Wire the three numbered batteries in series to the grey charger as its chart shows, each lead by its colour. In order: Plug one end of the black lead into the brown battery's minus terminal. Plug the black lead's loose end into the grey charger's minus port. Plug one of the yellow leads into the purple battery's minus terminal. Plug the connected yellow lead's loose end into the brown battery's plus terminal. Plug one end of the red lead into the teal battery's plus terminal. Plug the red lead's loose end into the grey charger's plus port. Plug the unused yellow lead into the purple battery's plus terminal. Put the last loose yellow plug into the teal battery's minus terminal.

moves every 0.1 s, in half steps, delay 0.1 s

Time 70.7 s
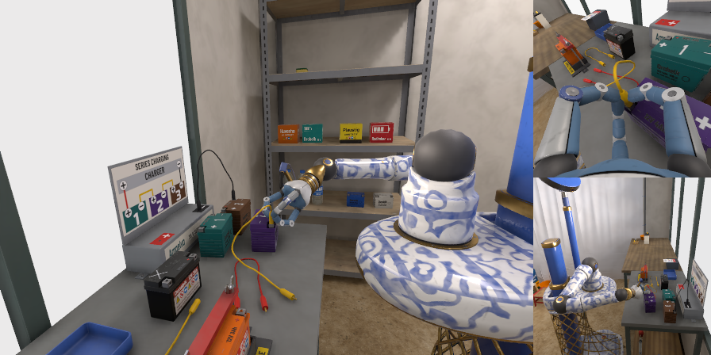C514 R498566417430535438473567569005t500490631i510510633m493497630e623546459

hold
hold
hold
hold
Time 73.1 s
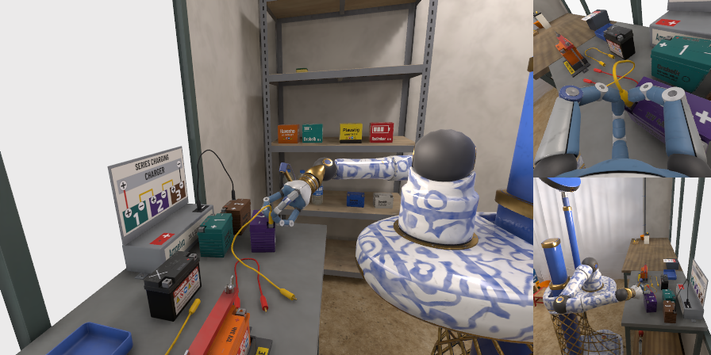C514 R498566416430535438473567569005t500490630i510510633m493497630e623546459

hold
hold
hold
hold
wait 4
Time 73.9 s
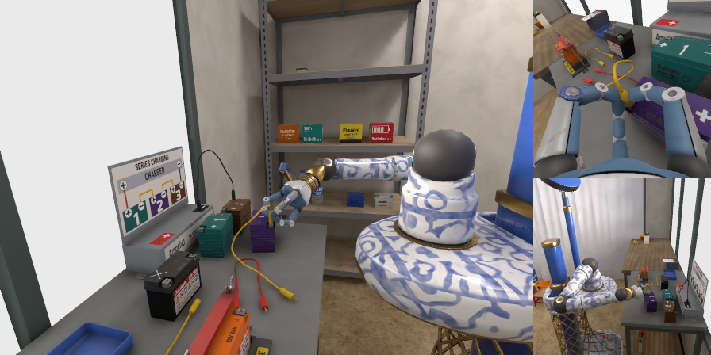C514 R498566416430535438473567569005t500490630i510510633m493498630e623546459

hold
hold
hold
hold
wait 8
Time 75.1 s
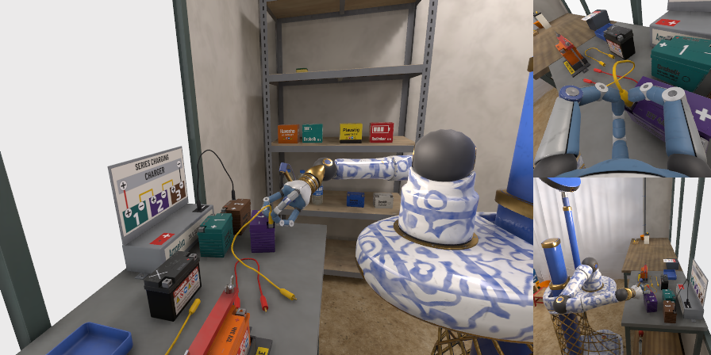C514 R498566416430535438473567569005t500490630i511510633m493498630e623546459

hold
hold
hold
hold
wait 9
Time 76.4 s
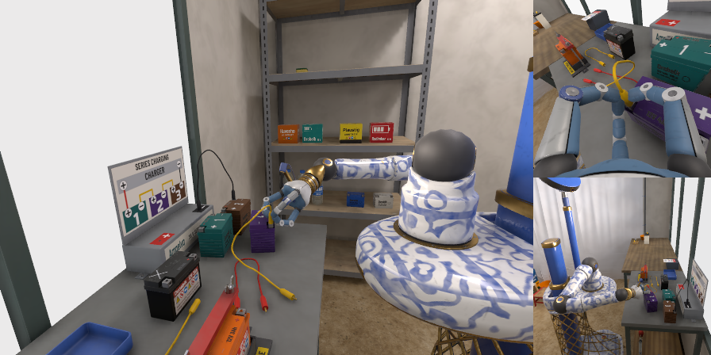C514 R498566416430535438473567569005t500490630i511510633m493498630e623546459

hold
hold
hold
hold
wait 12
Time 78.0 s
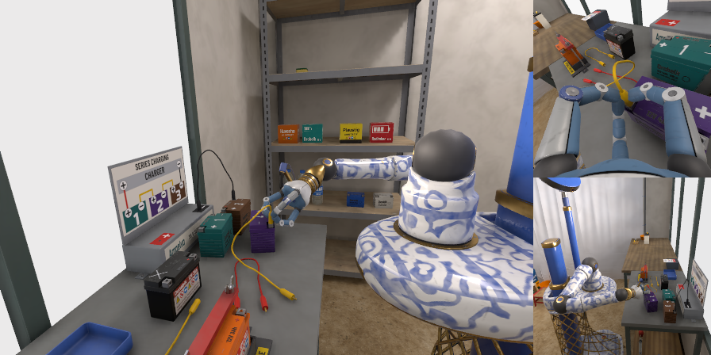C514 R498566416430535438473567569005t500490630i511510633m493498630e623546459

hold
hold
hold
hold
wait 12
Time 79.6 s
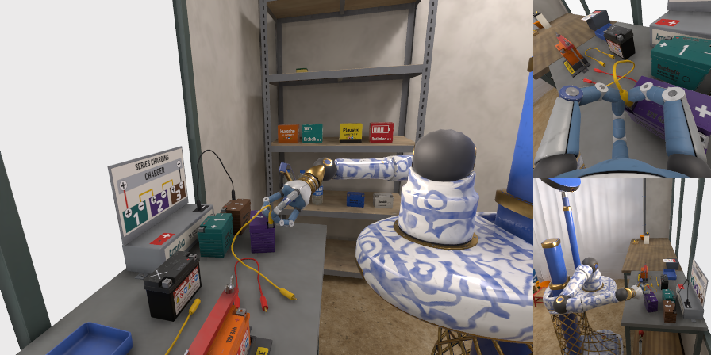C514 R498566416430535438473567569005t500490630i511510633m493498630e623546459

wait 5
R504510492
hold
hold
R502496496500500500500t500513491i479484481m517494485
R504494492t500505497i491494495m507498495
R504492492499500498500t500499500i500499500m500500499
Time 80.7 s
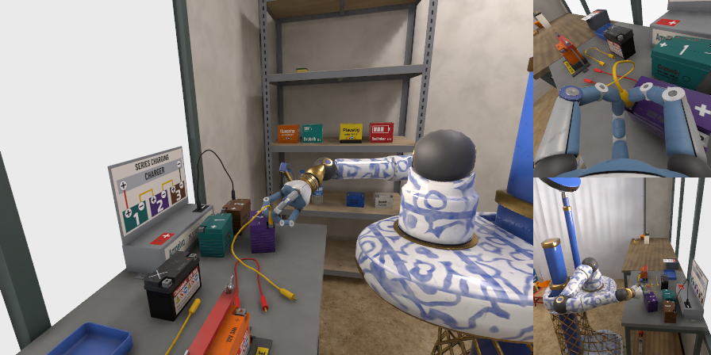C514 R498566416430536438473567569005t500490631i510511633m493498630e623546459

R506492498t500498499i502499500m499501499
R509488505t500498499i502499499m499501499
R516482510t500498500i503499500m499501500
R517468512t500494500i505500499m495504500
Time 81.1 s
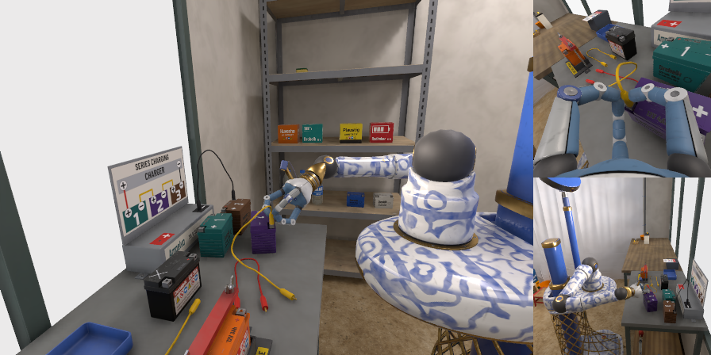C514 R500564416430536438473567569009t500488630i511512634m491499630e624545459

R517454504t500491501i507501499m490509501
R515446474501500494500t500493501i506500499m492510502
R512444446503502485500t500496502
R508460428509508461500i501499500m498504501
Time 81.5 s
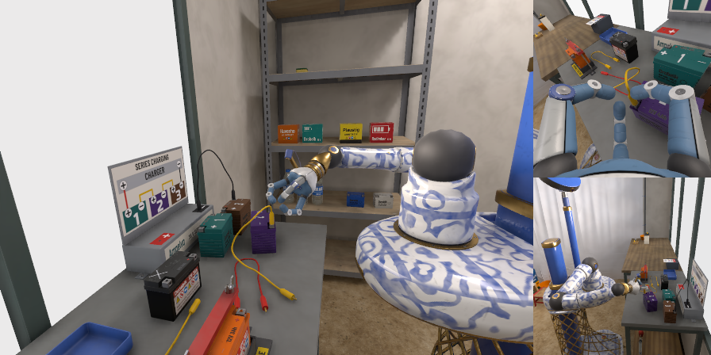C514 R503555416431537438474567569023t500480631i517512633m484506631e627539459

R506480425514514442500m499502501e429256515
R504494424518520431500
R504502429522524430500
R504510432526528431500
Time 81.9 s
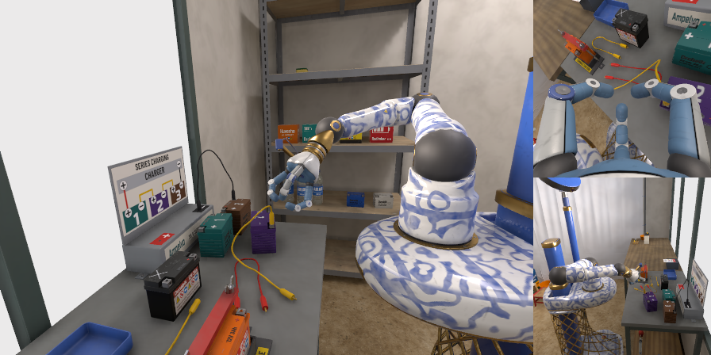C514 R505550400445565448505565576026t500479633i518511633m482510632e614494461

R502516433528530433500
R502524436530532436500
R502530436534534441500
R500538435536532447500e344460393
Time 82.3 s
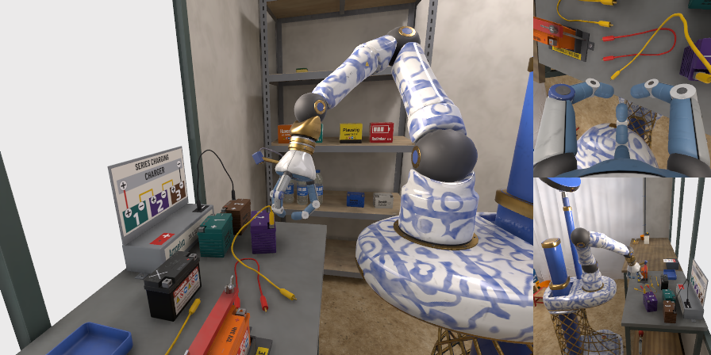C514 R506555387476593472547537580026t500479633i518511633m482510633e583457439

R503548435535530455500e343514435
R504564445525520471500e363540466
R506574451513508487500e396542475
R508566465505502496500
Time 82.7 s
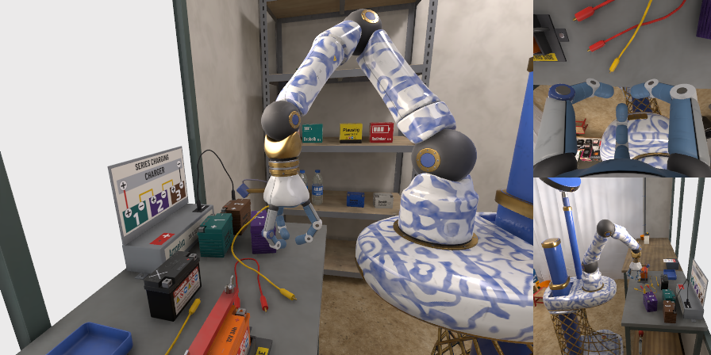C514 R507565374505600496570500572026t500479633i518511633m482510633e553456423

R505554481
R502540490
R502530496
R502516499
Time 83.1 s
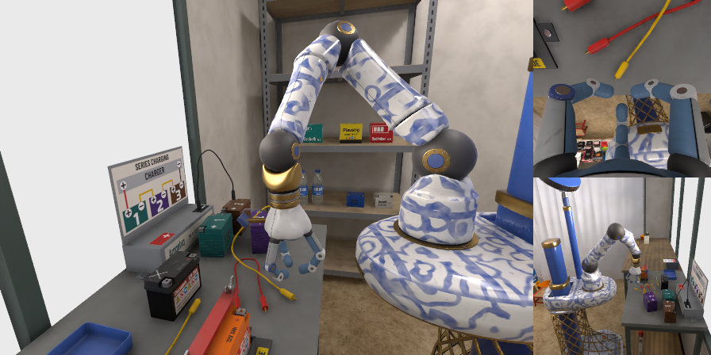C514 R508577369507600498570496571026t500479633i518511633m482510633e541461419

hold
hold
hold
hold
R494510505
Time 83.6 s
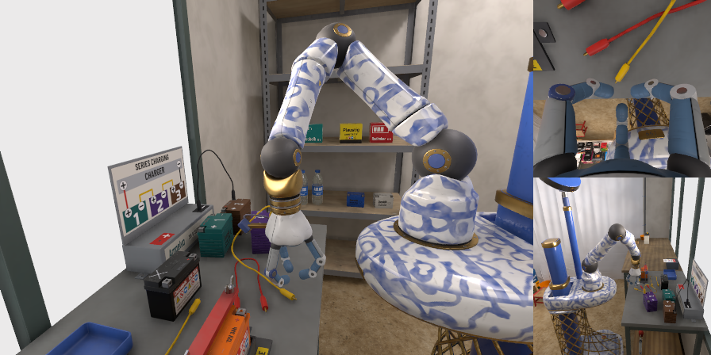C514 R509580369506600498570497571026t500479633i518511633m482510633e540462419

R489520509
R486532511500502503500
R486538511
R491536508
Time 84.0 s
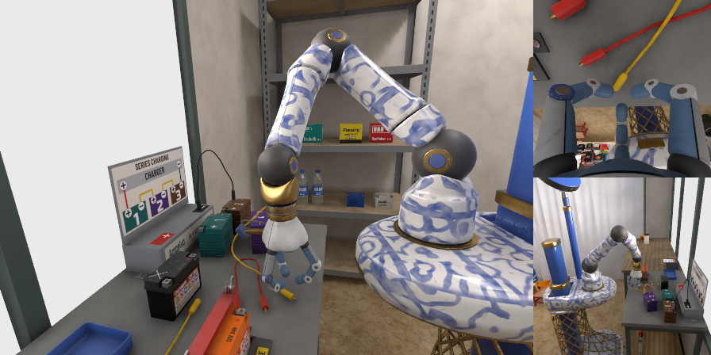C514 R506585371506600498571498571026t500479633i518511633m482510633e537465420

R495532504
R498524501
R500518500
R500512500
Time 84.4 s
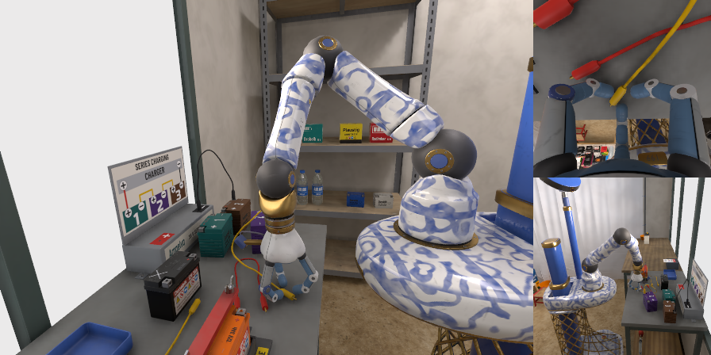C514 R505591372506600498571498570026t500479633i518511633m482510633e533468419

R501508502
hold
hold
Rt500505500i496497500m505498500
hold
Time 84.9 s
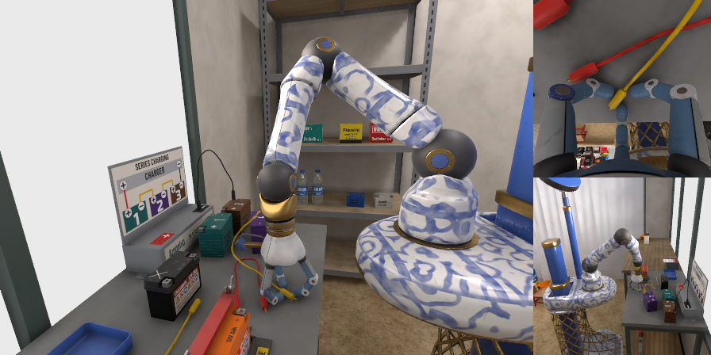C514 R505592372505600498571498570026t500479632i518511632m482510633e532469419

hold
Rt500504501i496498501m505497500
Rt500498501i496498501m500499500
Rt500498500i498499500
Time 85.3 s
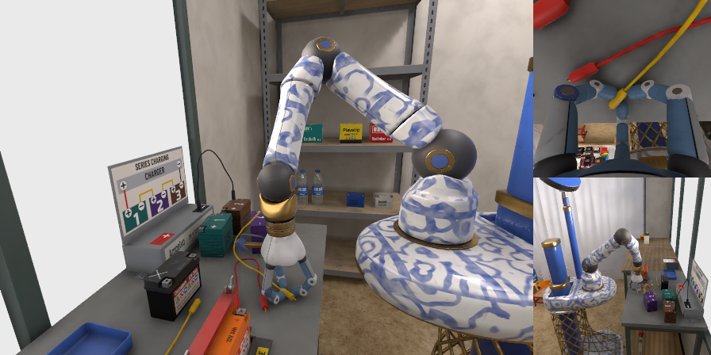C514 R505592372505600498571498570017t500484632i514508632m486508633e532469419

Rt500503497i495497496m506496495
Rt500509495i491495493m512493492
Rt500512493i488493490m515491489
Rm510493492
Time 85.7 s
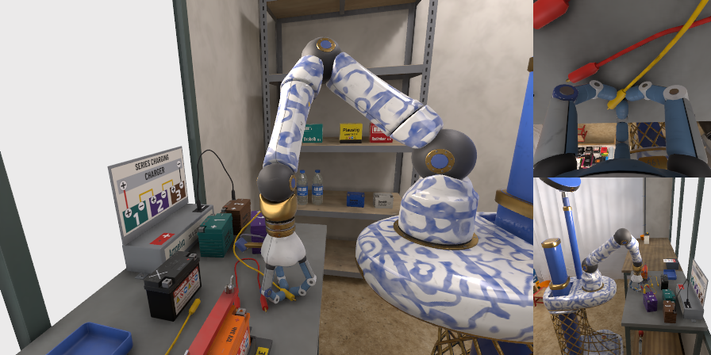C514 R505592372505600498571498570011t500484632i511507631m490507631e532469419

Rt500512494i491492493m508491494
R500500500t500511494i492491493m506491494
R500502500i492490493
Rt500511493m506490493
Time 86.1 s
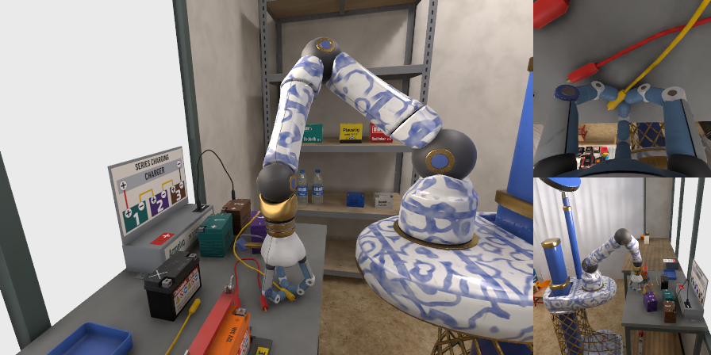C514 R505592372505600498571498570007t500485631i508507630m494507630e532469419

R500502500
hold
hold
Ri493489492m505489493
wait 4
R498490501
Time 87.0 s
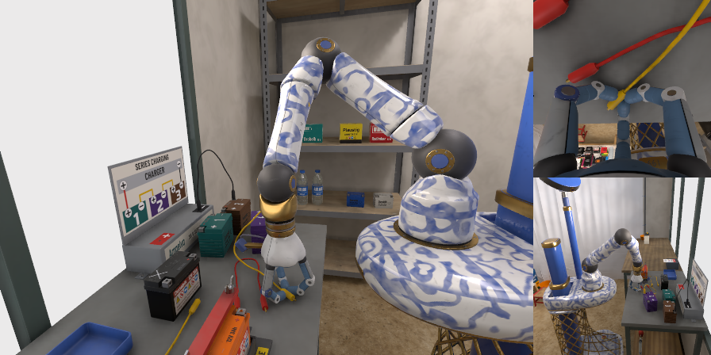C514 R505592372505600498571498570007t500485631i508507630m493507630e532469419

R498480501i494488492m504489494
R498468504503504500500
R496458511507506499500
R491444515510506500500
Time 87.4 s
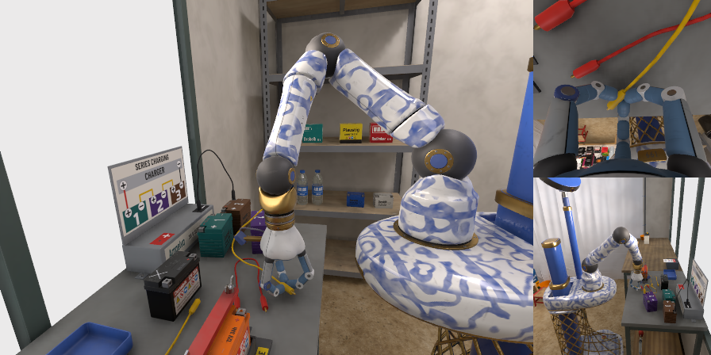C514 R505588372505600499572497569007t500485631i508507630m493506631e534467419

R489428522512508498500
R484410531516512497500i494488493m503489495
R478396542522516498500
R471392550523516499500
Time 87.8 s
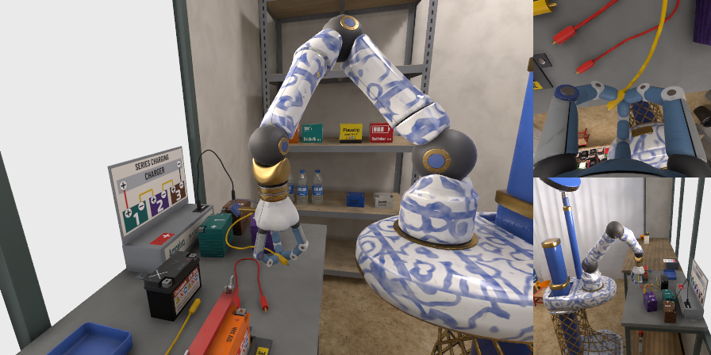C514 R502571378506599508577490563007t500485631i509506631m493506631e543459417

R469392557524518501500
R468400565527518501500
R465406571530518501500t500512492i495488492m502489495
R459414578531520503500
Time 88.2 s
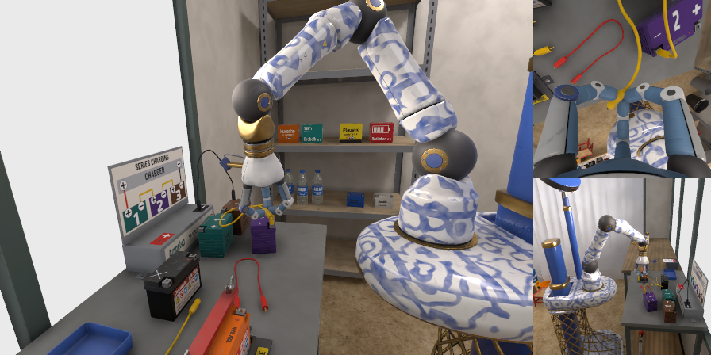C514 R496550391507597524584481551007t500485632i508506631m493506631e553451412

R455422587532522504500
R450438593535522505500e479510499
R447452599538522508500e467518504
R445474606540522511500e460524508
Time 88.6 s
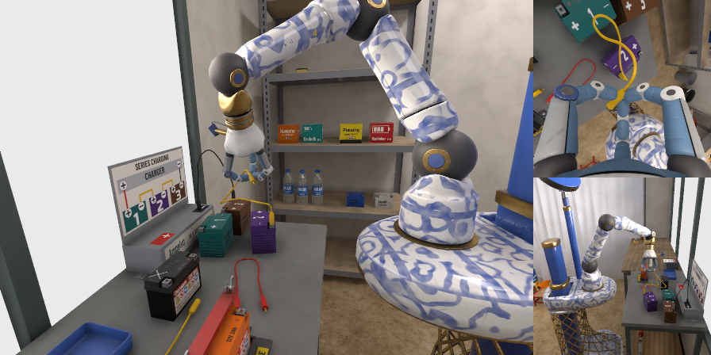C514 R487535409510589544591474532007t500485632i509506631m493506631e553450409

R446494607541520512500
R444518608540520514500
R445538603540518514500
R450558596540516517500
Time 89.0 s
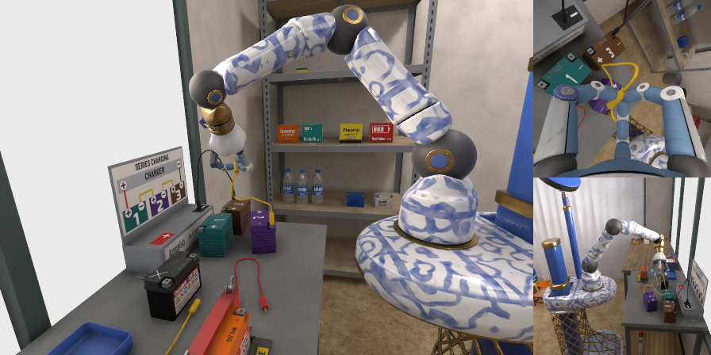C514 R476534432512576564597476510007t500485631i509506631m493506631e543456411

R453572588537514516500
R462580576531510516500
R469580560527508514500
R479572541520504509500
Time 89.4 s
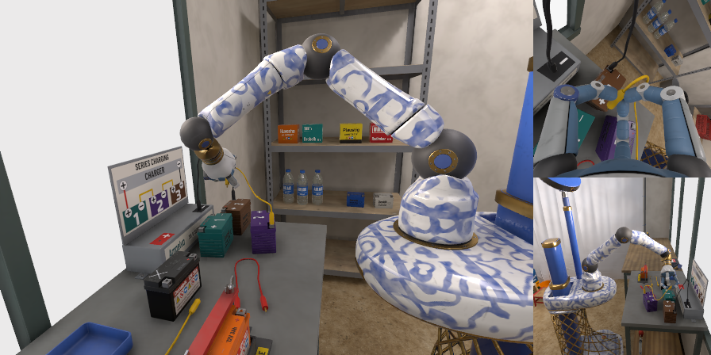C514 R467548449512560579599485496007t500485632i509506631m493506631e530468414

R486558527514502507500t500513494i488492490m511492490e469546510
R493542516
R496530508
R497518503
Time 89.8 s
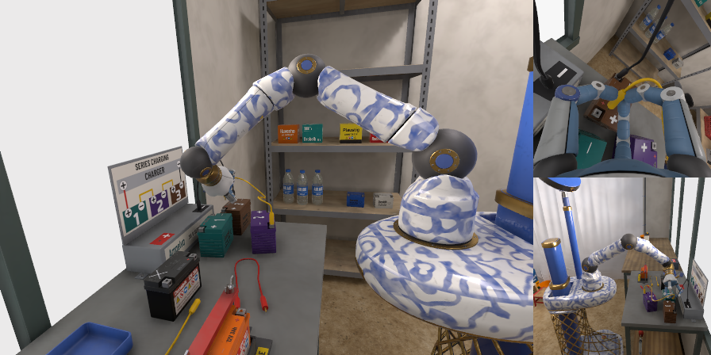C514 R465559455512554583599490492007t500486632i508507631m494507631e523478416

R498506501500498500500
R501500502
hold
R500500500
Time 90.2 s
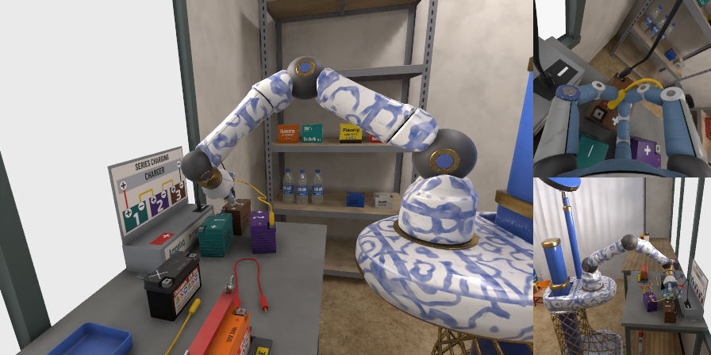C514 R464561455511554583599490493007t500486632i508508631m494507631e522479416

hold
hold
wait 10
R499500498
R496502495
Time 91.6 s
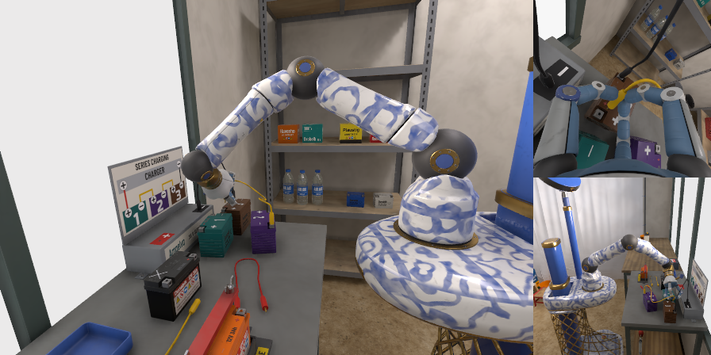C514 R464561455511554583599490493007t500486632i508508631m494507631e522479416

R494506492
R494506492
R492506494
R492506494
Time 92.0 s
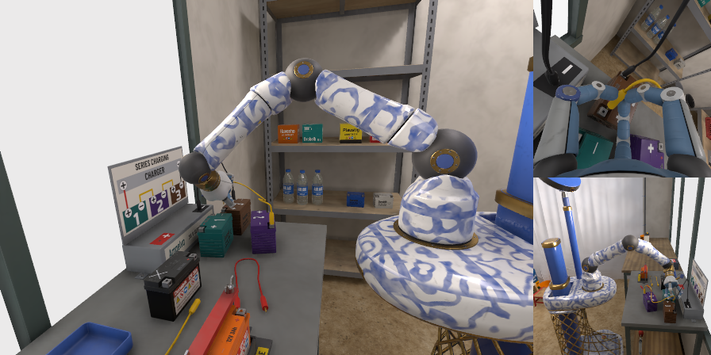C514 R463562454511554583599490493007t500486632i508508631m494507631e521481415

R496508495
R502508499
R504510502
R504510502
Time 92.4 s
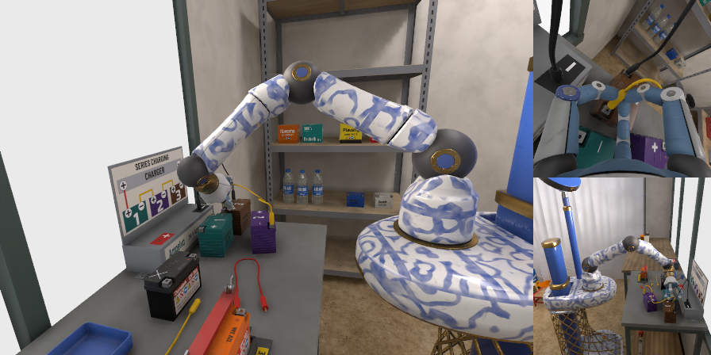C514 R463563453511554583599490493007t500486632i508508631m494507631e520482415

R504510502
R504510502
R503510500
R503510500
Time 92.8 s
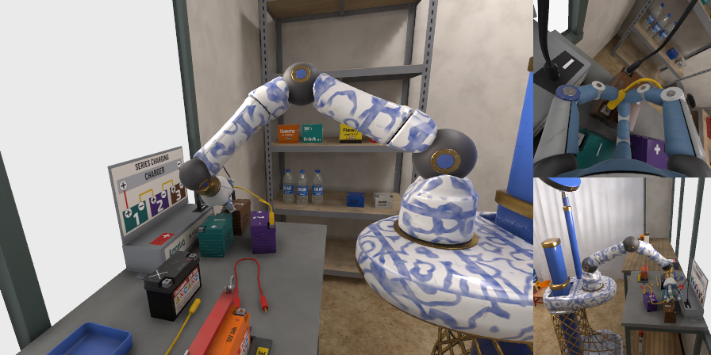C514 R463566453511554583599490493007t500486632i507508631m494507631e520483415

R500498500
hold
R499498498
hold
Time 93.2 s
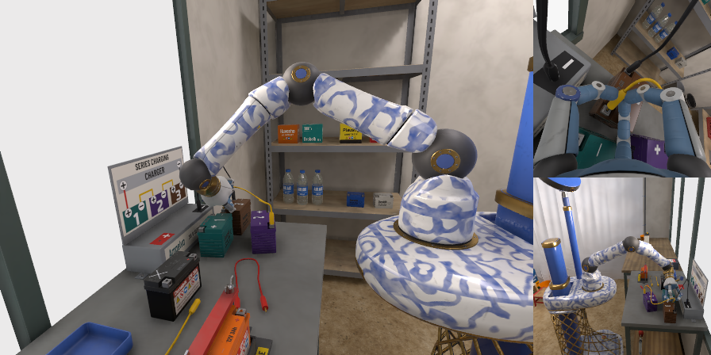C514 R463565453511555583599490493006t500486632i507508631m495507631e520483415

hold
hold
hold
R500500497496500501500
R501500494493500501500
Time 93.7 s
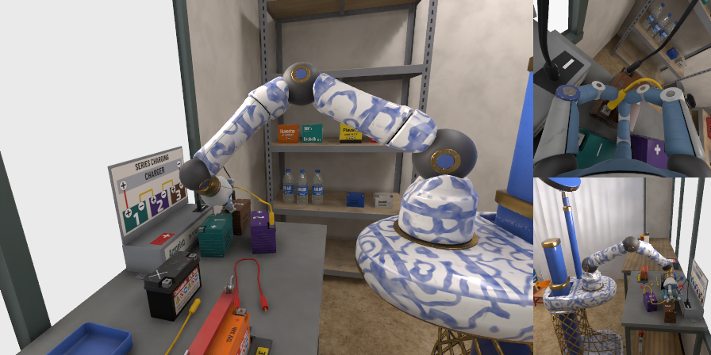C514 R463565453511555583599490493006t500486632i507508631m495507631e520483415

R499498493491500502500
R498498488490502503500t500512492i491489490m508490491
R499498486488502505500
R497500484487502506500
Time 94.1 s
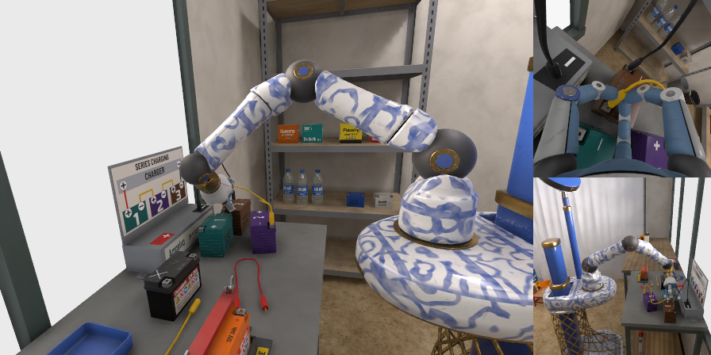C514 R463565452511560579599491493006t500486632i507508631m495507631e521481416

R499500483485504507500
R497502481485504507500
R497502484487504506500
R498504488490504503500t500514491i488491490m509489490
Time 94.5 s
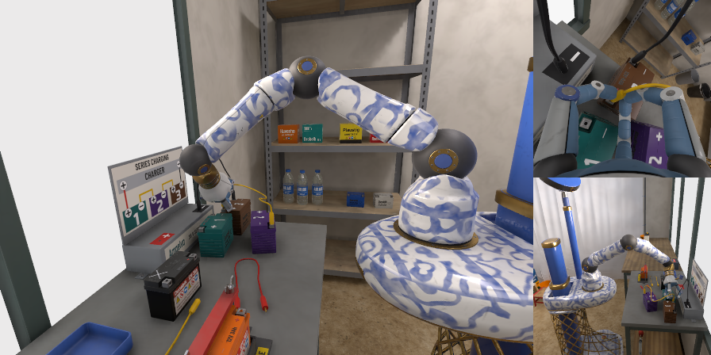C514 R463565449510568573600496491006t500484633i508506631m496507630e524479418

R501504492493502501500
hold
R500502497
hold
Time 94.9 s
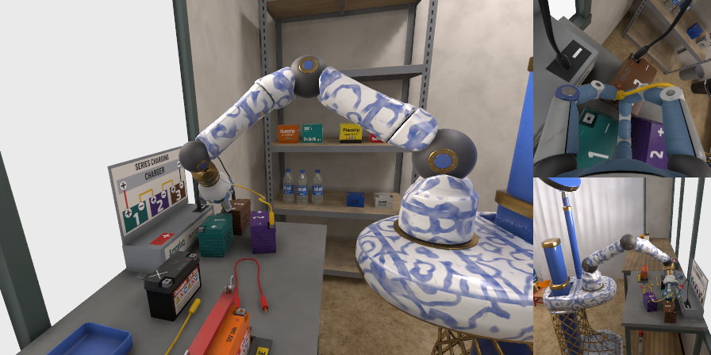C514 R462565448510570570599496490006t500484634i508506631m496508630e524478418

R500504497498500501500t500517489i486490488m511488488
R503508500499500506500t500522483i480487480m517485480
R504512502499500508500i479486479m518484479
R504512502t500523482i479486478
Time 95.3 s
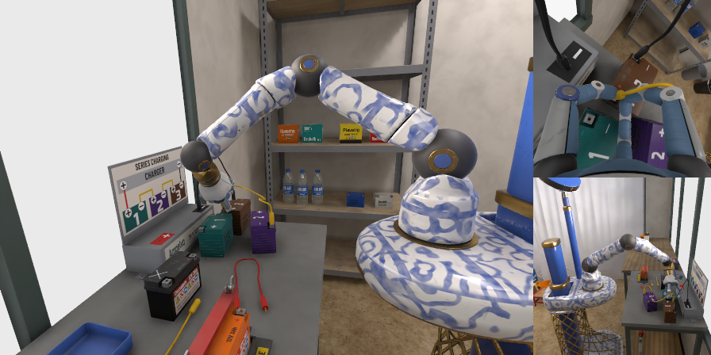C514 R462565448508571570599499490006t500484634i508506631m497508630e525478419

R504512502496500501500i478486478
R501512502497500497500
R502514499501500494500
R503514497505500496500
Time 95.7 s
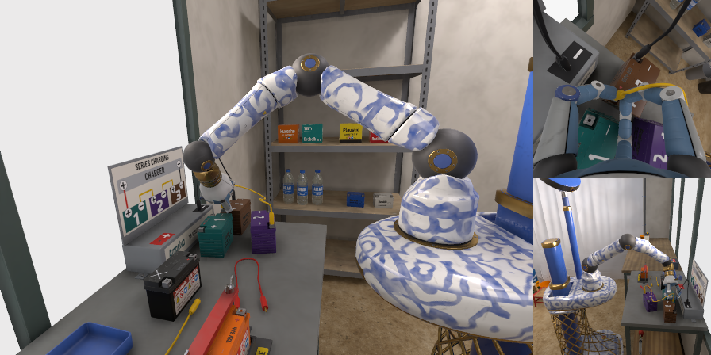C514 R462566448507571570599500490006t500485633i508506631m498508630e525477419

R503514497506500501500
R504516499503500503500
R506516501498500504500
R504516502494500499500
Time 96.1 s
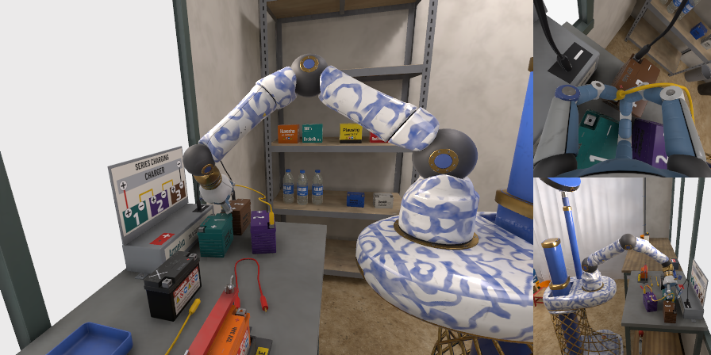C514 R462566448505569572599503490006t500485633i509506631m498507630e525478418

R503514500496500495500
R503516500498500494500
hold
hold
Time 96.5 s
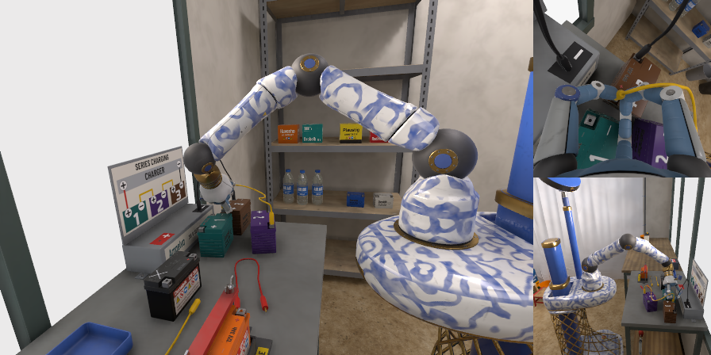C514 R462566448506570571599502490006t500485633i509506631m498507630e525478419

hold
R503518500
hold
hold
hold
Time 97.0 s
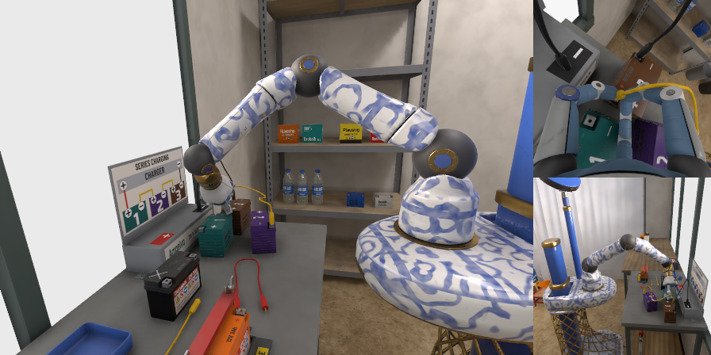C514 R462567448506570571599502490006t500485633i509506631m498507630e525478419

R500500500t500522483
R503498500t500516488i484490486m510488486
Rt500504495i498498496m496496496
R503498500t500495499i509504501m485503501
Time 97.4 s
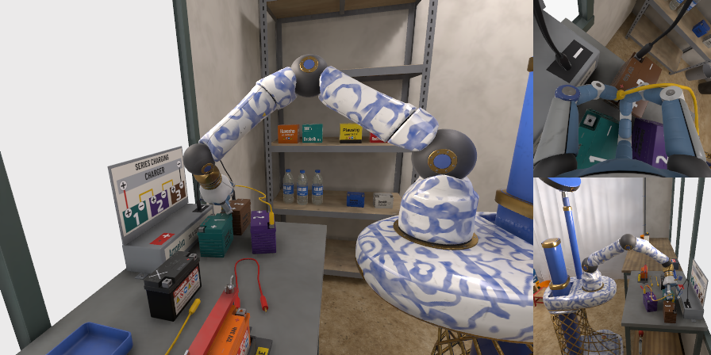C514 R462567448506571570599501490006t500485633i508506631m498508631e525478419

Rt500494499i511505502m484504502
R502498499t500494500i512505503m484505503
Ri506503502m486504504
Rt500499500i502501500m486503504
